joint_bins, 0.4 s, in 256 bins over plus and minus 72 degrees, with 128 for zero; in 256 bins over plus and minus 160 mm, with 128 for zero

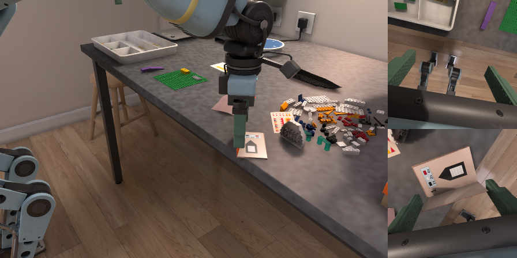R joints -8 121 10 77 120 -63 43, 504 -604 43, 0 -6 -100, -74 -67 4, 100. L joints 146 10 -88 84 -70 97 -104, 498 -9 224, 0 0 -100, 0 -100 0, 110. Torso joints 280. Camera 110 -982 365, 50 69 -52, 81 -59 0

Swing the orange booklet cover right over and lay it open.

90 139 150 76 161 85 87 226 128 128 128 128 128 128 128 255 128
